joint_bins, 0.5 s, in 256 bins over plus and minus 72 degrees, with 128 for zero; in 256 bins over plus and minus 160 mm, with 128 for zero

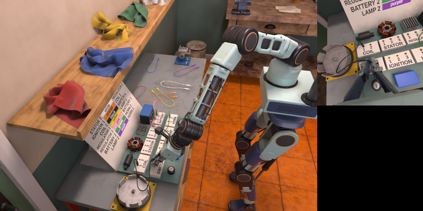R joints -43 62 13 80 -68 37 103, 529 453 868, 51 0 -86, 0 -100 0, 8. Torso joints 435. Base. Camera 333 1026 1721, 21 -72 -66, -97 -25 -3

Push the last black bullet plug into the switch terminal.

128 130 127 127 128 127 129 0 128 128 128 128
